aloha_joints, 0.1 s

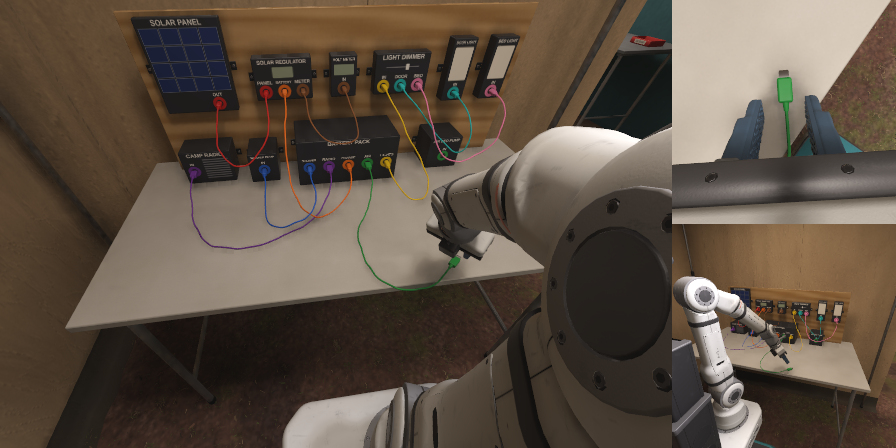R joints 21 -12 142 -34 27 57, 374 -181 80, 31 -39 -87, -78 -63 1, 35. Torso joints 274. Base. Head -8 44. Camera 5 138 550, 71 -10 -70, -14 -99 0
[0.364, -0.202, 2.478, -0.592, 0.479, 0.999, 0.32, 0.274, 0.000, 0.000, 0.000, -0.141, 0.769]

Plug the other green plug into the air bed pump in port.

[0.376, -0.164, 2.482, -0.631, 0.442, 1.036, 0.32, 0.274, 0.000, 0.000, 0.000, -0.142, 0.769]
